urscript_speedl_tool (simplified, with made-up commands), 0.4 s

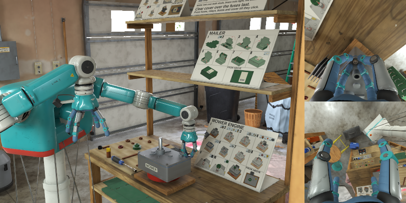R -220 308 980, 1 100 1, 32 -1 95, 126, tips 0 -73 123, 72 0 123, 0 72 123, -72 0 123. L 175 594 1474, 1 100 1, 59 0 -81, 21, tips 0 17 123, 16 0 123, 0 -17 123, -16 0 123. Base. Camera 751, 0 21 98, 100 2 0

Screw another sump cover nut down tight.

right: speedl(in_tool([0.000, 0.000, 0.000, 0.00, 0.00, 0.00]), a=5)
right: rq_move(0)
right: set_thumb([0.000, 0.000, 0.000])
right: set_index([0.000, 0.000, 0.000])
right: set_middle([0.000, 0.000, 0.000])
right: set_ring([0.000, 0.000, 0.000])
left: speedl(in_tool([0.003, 0.003, -0.005, -0.01, -0.02, 0.00]), a=5)
left: rq_move(236)
left: set_thumb([0.000, -0.013, 0.000])
left: set_index([-0.017, 0.000, 0.000])
left: set_middle([0.000, 0.015, 0.000])
left: set_ring([0.011, 0.000, -0.001])
set_base([0.000, 0.000, 0.000])
